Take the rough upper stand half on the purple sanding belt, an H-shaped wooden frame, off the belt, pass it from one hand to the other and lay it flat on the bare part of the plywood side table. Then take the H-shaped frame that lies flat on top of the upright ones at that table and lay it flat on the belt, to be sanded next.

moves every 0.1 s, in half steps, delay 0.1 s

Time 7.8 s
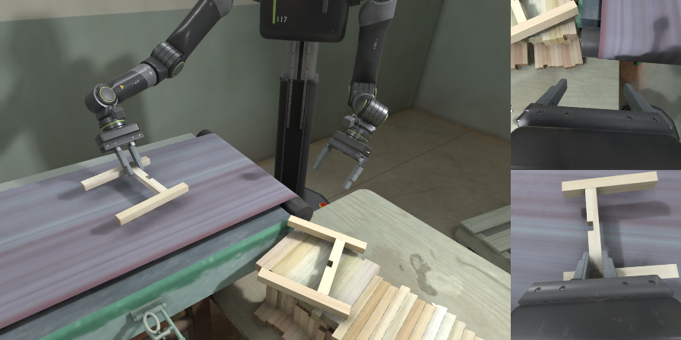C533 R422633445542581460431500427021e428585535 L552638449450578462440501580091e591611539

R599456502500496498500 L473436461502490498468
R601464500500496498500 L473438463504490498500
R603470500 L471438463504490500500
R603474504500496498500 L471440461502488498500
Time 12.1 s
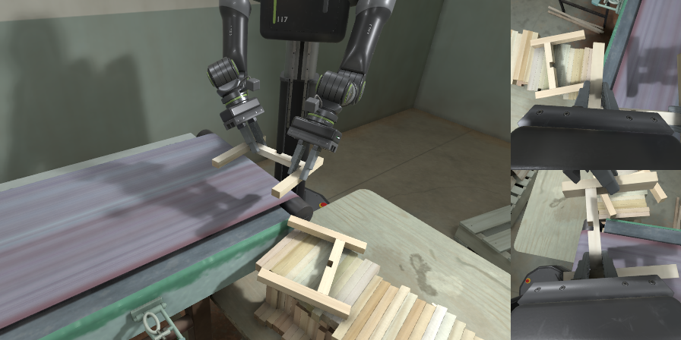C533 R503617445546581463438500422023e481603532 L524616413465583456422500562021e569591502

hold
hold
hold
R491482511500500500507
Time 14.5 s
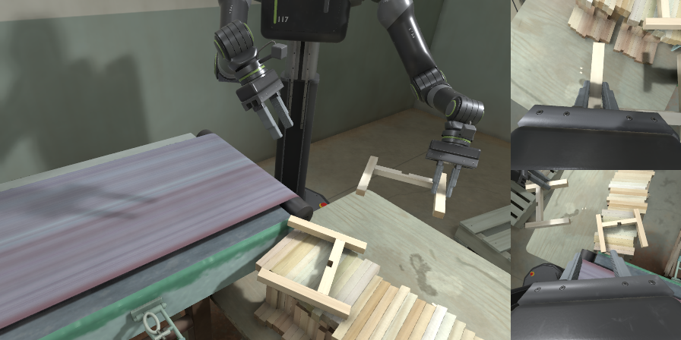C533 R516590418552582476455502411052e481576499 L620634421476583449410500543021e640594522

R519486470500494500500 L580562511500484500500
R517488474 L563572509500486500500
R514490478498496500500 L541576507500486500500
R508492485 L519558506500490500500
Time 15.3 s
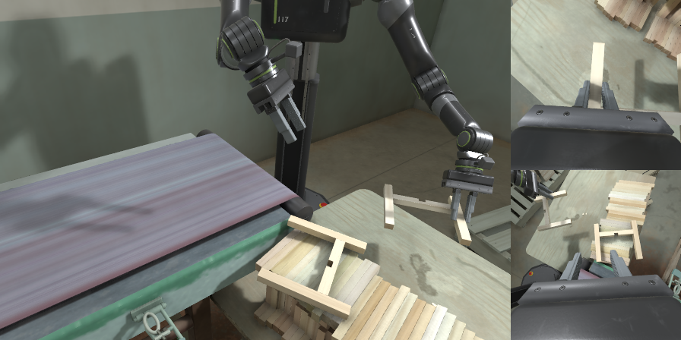C533 R521587409553582479460502409052e483563491 L638655423484583446404500529021e642594525

hold
hold
R495498505 L494494503
hold
L496496502
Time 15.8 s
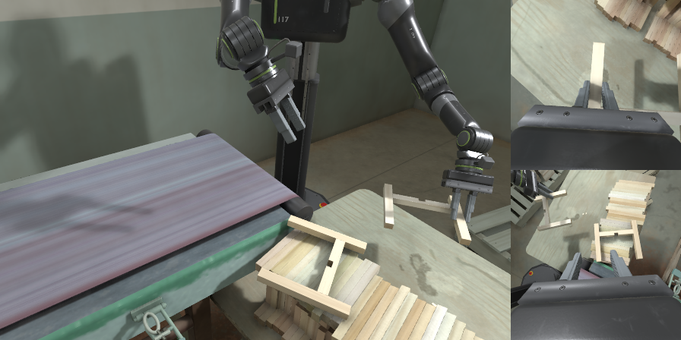C533 R521587409553582479460502409052e483563491 L638655423484583446404500529021e642594525

hold
hold
hold
R498504502 L498502502
R498514504e500508496 L498512502e495516493
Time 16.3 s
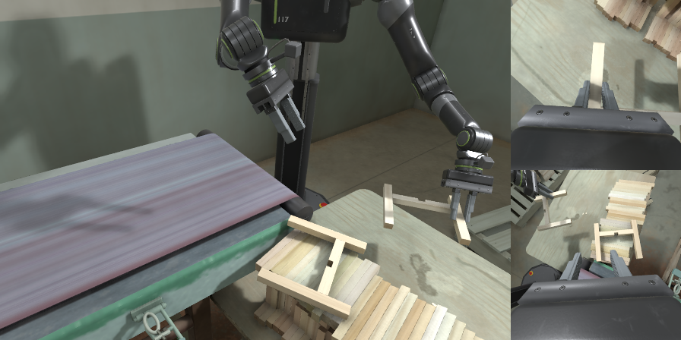C533 R521587409553582478459502409052e483563491 L638655423484583446404500529021e642594525

R498526504e500522496 L498522502e497530494
R498534504e500530496 L498532502e497538494
R498542502e500534496 L498542502e495540493
R498548504e500538498 L498548502e493544491
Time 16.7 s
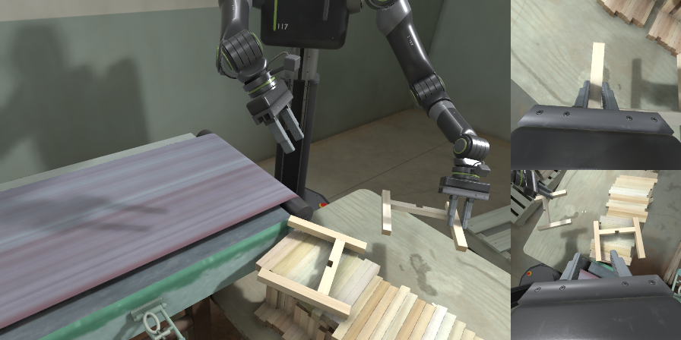C533 R521595409553582479460502409052e483571491 L638664423484583446404500529021e641602525

R498546504e500538498 L498544502e493544493
R498542504e500536496 L498540502e495542493
R498540504e500534496 L498538504e495540495
R498536504e500532496 L498534504e497540494
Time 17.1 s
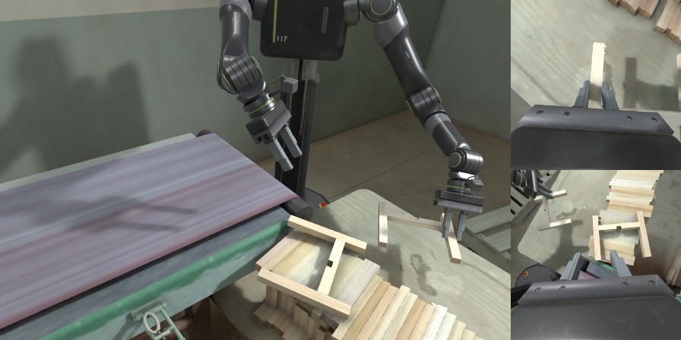C533 R521605409553582479460502409052e483579491 L638673423484583446404500529021e641609524

R498536504e500532496 L498536502e497540494
R498536502e500532496 L498538502e497540492
R498538502e500532496 L498536502e497540494
R498538504e500534496 L498536502e497540494
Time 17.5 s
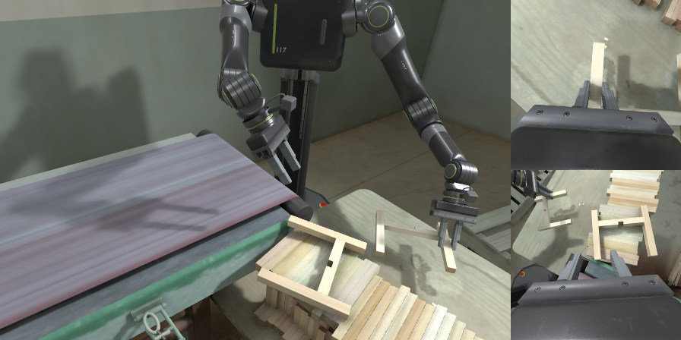C533 R521614409553582479460502409052e483588491 L638682423484583446404500529021e641619524

R498540504e500534498 L498538502e497540492
R498538504e500534496 L498536502e497540494
R498538504e500534496 L498536502e497540494
R498538502e500534496 L498536502e497540494
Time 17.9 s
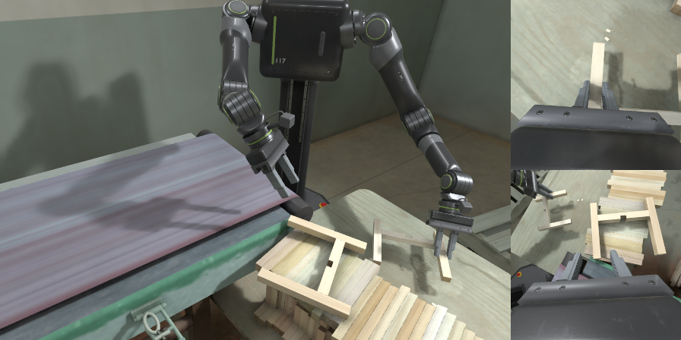C533 R521623409553582479460502409052e483597491 L638692423484583446404500529021e641628524

R498538502e500534496 L498536502e497540494
R498532504e500532496 L498532502e500540496
R498524504e499528494 L500522502e502536498
R498512502e499512494 L500510502e502520496
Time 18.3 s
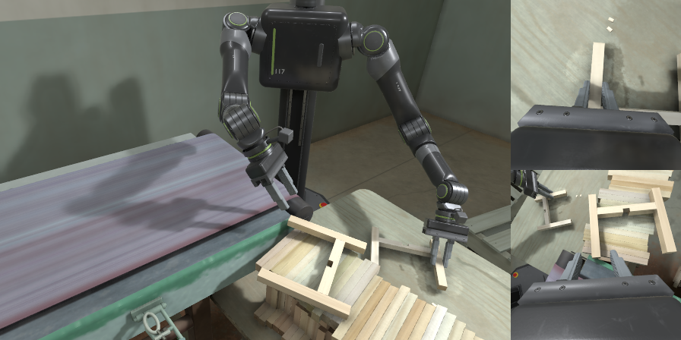C533 R521631409553582479460502409052e483606491 L638700423484583446404500529021e641637525

hold
hold
hold
hold
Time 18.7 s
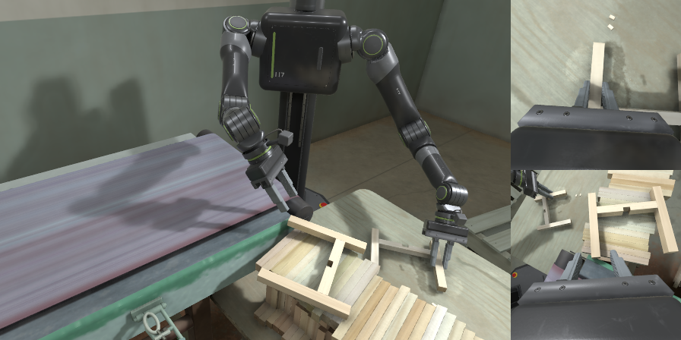C533 R521632409553582478460502409052e483608491 L638701423484583446404500529021e642640525

R498500504
L498500502
L498506502
L498506502500498500524
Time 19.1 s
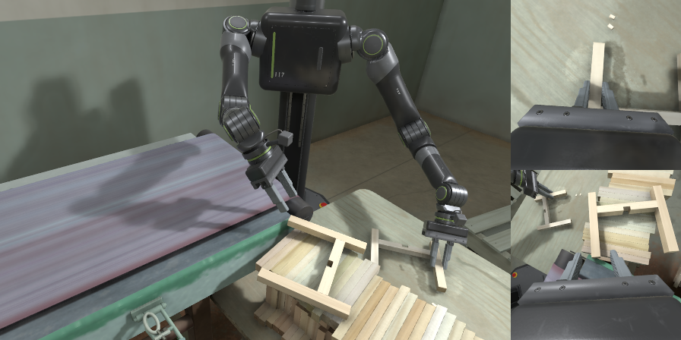C533 R521632409553582478459502409052e483609491 L638701423484583446404500529021e642640525

L498502502
hold
hold
hold
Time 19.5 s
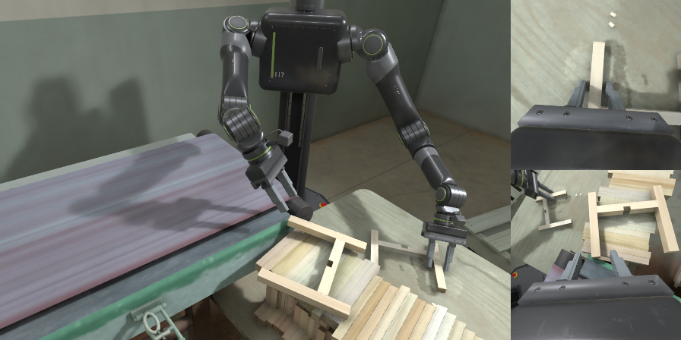C533 R521632409553582479459502409052e483609491 L638702423484583446404500528044e641640525

hold
L498484504500500500507
L501456506
L503432512
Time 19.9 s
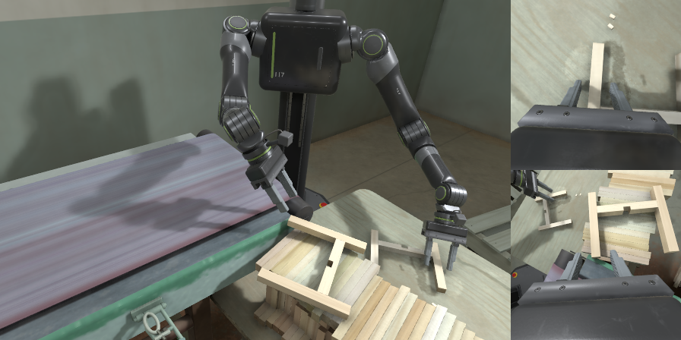C533 R521632409553582479460502409052e483609491 L638700424484583446404500528052e642640525

L505420522
L507420529
L510422535
L508440531
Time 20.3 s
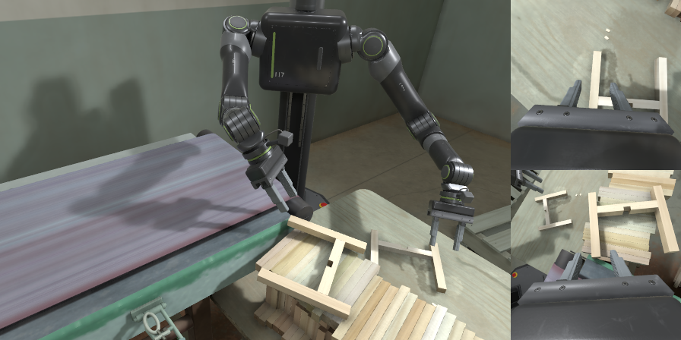C533 R521632409553582479460502409052e483609491 L640683428484583446404500528052e651635531

L502470516
hold
hold
hold
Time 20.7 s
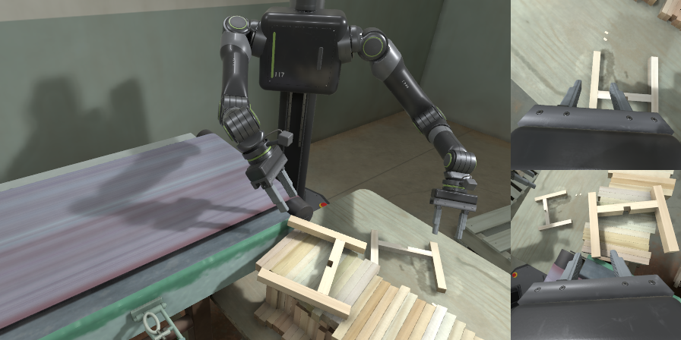C533 R521632409553582479460502409052e483609491 L640677431484583446404500528052e657631534

hold
R514520498
R527542493
R533548492502500500500
R529546493
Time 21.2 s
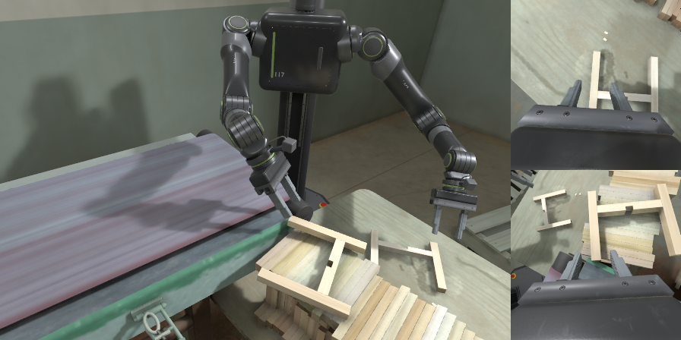C533 R524637408553582479460503409052e485608491 L640677431484583446404500528052e657631534

R523538493
R518528496498500500460
R510514499498502500460
R504504502500502500460
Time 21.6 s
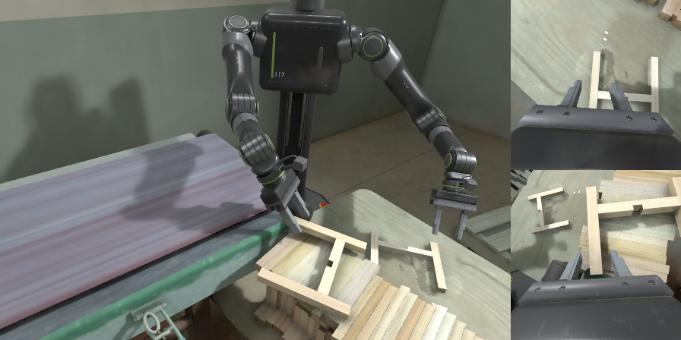C533 R530646406553582479460503409052e489606490 L640677431484583446404500528052e657631534

R500500504500500500460
R498498504500500500468
hold
hold
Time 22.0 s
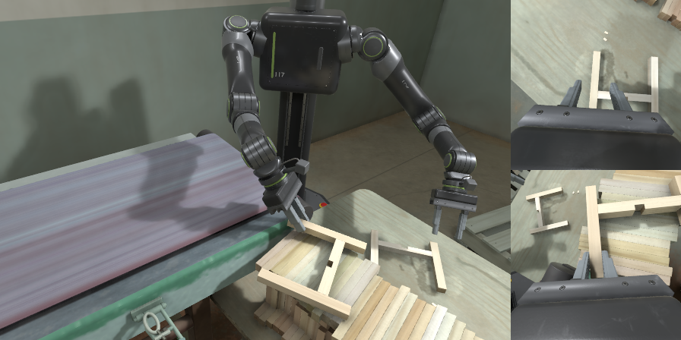C533 R531647405553582479459503409021e490605490 L640677431484583446404500528052e657631534

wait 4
R499496506
hold
hold
hold
R486468504
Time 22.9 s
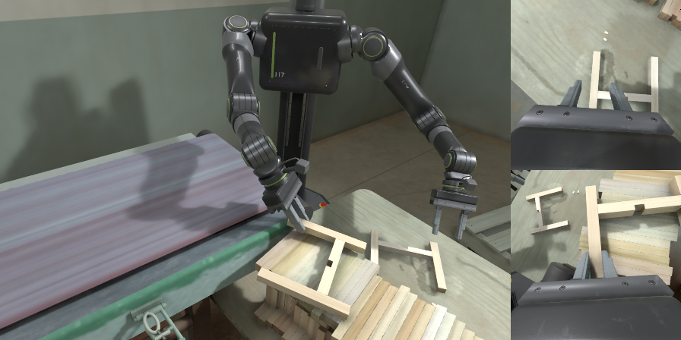C533 R530647406553582479459503409021e490606490 L640677431484583446404500528052e657631534

R472440505
R446434502498504498500
R420446501498512498500
R407458501496522498500
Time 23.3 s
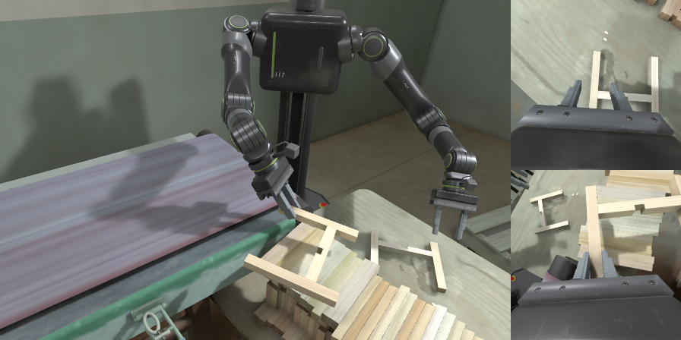C533 R522636406552582478456503410021e485606489 L640677431484583446404500528052e657631534

R403470499496532498500
R403480499496536498500
R401486500496534500500
R401490500498534500500
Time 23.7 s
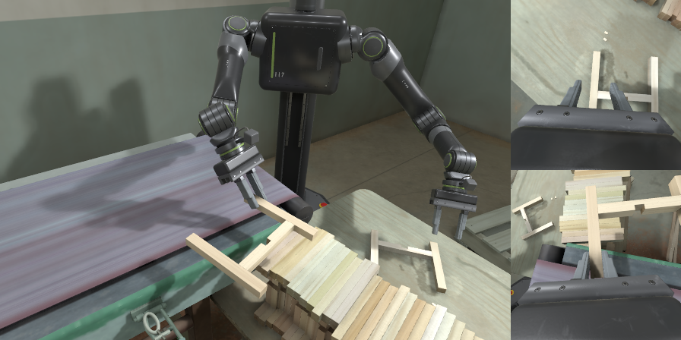C533 R500631405545581463436501423021e473612493 L640677431484583446404500528052e657631534

R399492498496536498500
R397496498496536498500
R397496500496536500500
R399498500496536500500
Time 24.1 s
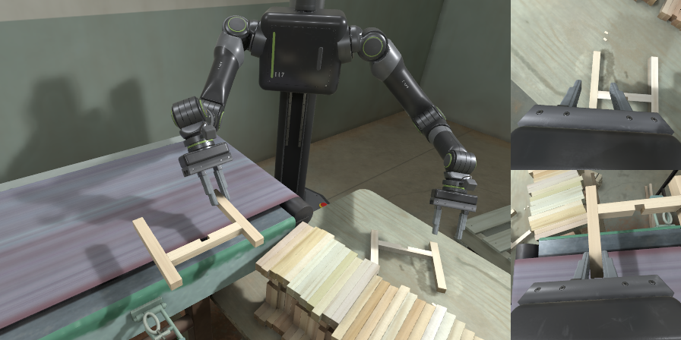C533 R478630404534580451417501444021e461616497 L640677431484583446404500528052e657631534

R399500500496534498500
R397504500496534498500
R397504500496536500500
R398506502496536500500
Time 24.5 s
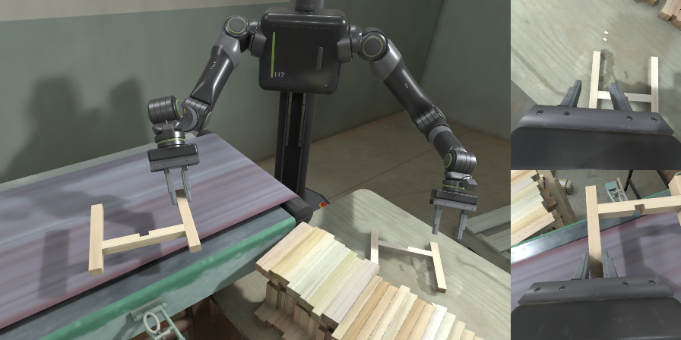C533 R452631404517579441404501472021e448617503 L640677431484583446404500528052e657631534

R398508502496536500500
R398510502496536500500
R398514504496534500500
R400520504496526500500
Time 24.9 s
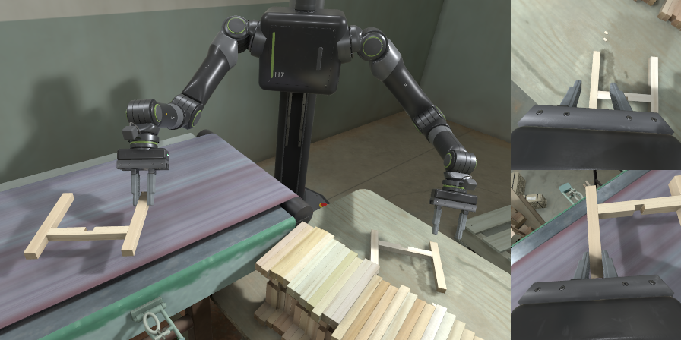C533 R429633404501578437400501499021e440615507 L640677431484583446404500528052e657631534

R402524504498516502500
R416530504498508502500
R434534504
R460532503
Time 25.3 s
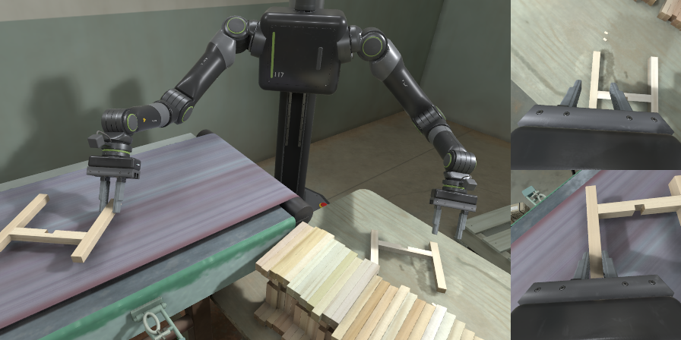C533 R410641404496577436400501507021e434612508 L640677431484583446404500528052e657631534

R482524502
R496514502
hold
hold
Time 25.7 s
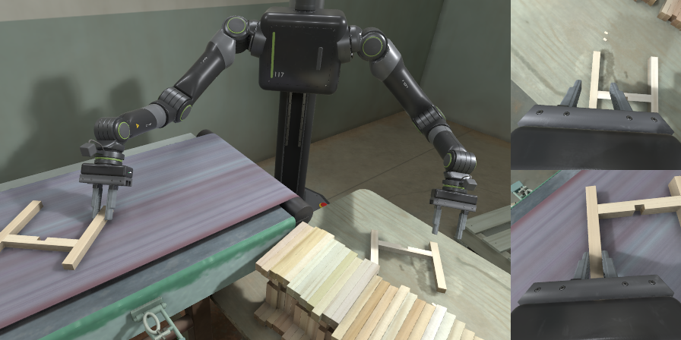C533 R408644404495577436400500507021e434611508 L640677431484583446404500528052e657631534

hold
R500498502
hold
hold
hold
R500498502500500500524
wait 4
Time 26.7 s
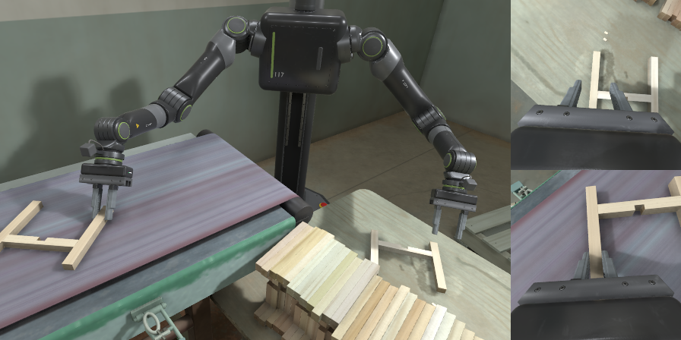C533 R408644404496577436400500507025e434611508 L640677431484583446404500528052e657631534

hold
hold
hold
R501488506500500500507
R501464510
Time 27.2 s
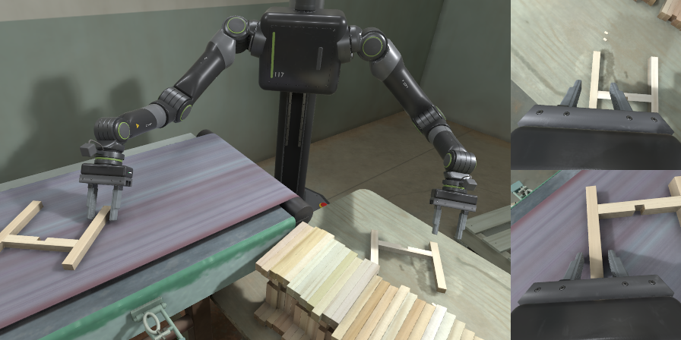C533 R408644404496577436400500507045e434611508 L640677431484583446404500528052e657631534

R500440516
R501424524
R502422534
R501426542
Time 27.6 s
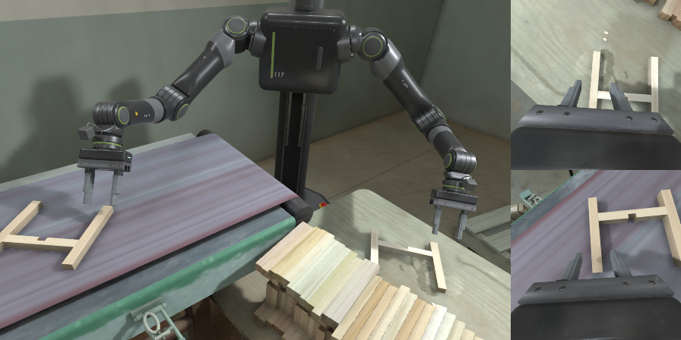C533 R408632407495577436400500507052e431610510 L640677431484583446404500528052e657631534

R502442538
R501470522
hold
hold
